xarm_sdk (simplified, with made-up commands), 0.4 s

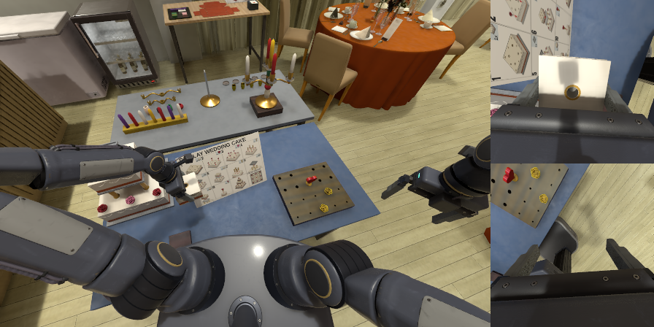R 199 -440 378, 0 0 -100, -57 -82 0, 110. L 353 212 206, 9 -22 -97, -93 -37 0, 90. Base. Head -1 56. Camera 42 -2 827, 56 -1 -83, -3 -100 0
right.set_servo_cartesian([198.8, -439.6, 378.4, 179.8, 0.1, -34.9])
right.set_gripper_position(850)
left.set_servo_cartesian([353.5, 212.1, 206.0, -179.7, -14.0, -68.3])
left.set_gripper_position(693)
base.move(0.0, 0.0, 0.0)
head.move(-1.5, 56.0)

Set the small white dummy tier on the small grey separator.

right.set_servo_cartesian([198.7, -439.7, 378.4, 179.8, 0.0, -34.9])
left.set_servo_cartesian([383.0, 288.1, 283.3, -179.7, -13.9, -46.0])
left.set_gripper_position(664)
